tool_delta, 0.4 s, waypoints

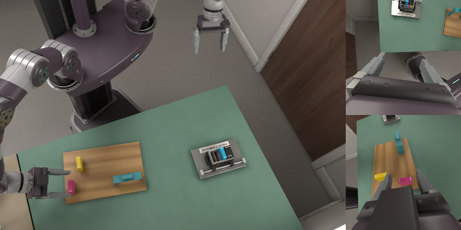R -262 1138 238, 81 57 11, 13 0 -99, 68. L 231 953 716, 7 90 -43, -98 -1 -18, 94. Base. Camera 1234, 9 91 41, 100 -10 0

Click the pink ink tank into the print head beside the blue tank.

R471500521499500501500 L500500500500500500500 B500500500
